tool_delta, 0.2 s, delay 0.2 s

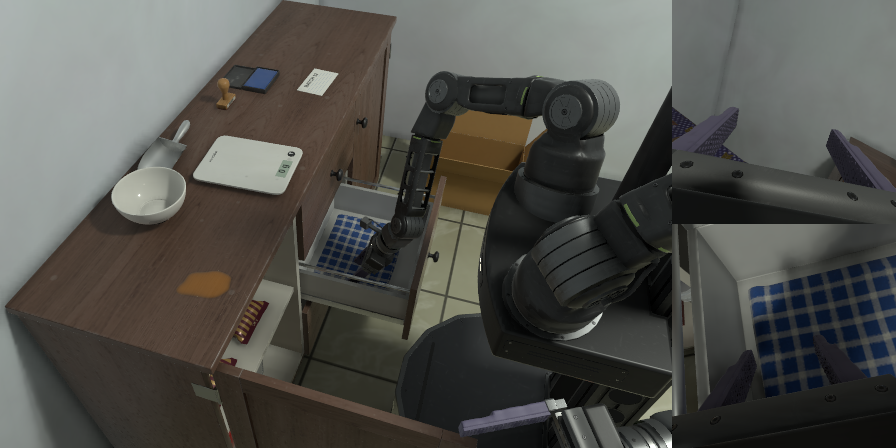R 66 1198 973, -47 87 14, 29 0 96, 72. L 164 582 187, -98 7 -16, -17 -12 98, 110. Camera 1273, 1 72 70, 100 -1 0

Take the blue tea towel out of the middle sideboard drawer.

R496503519 L500500500
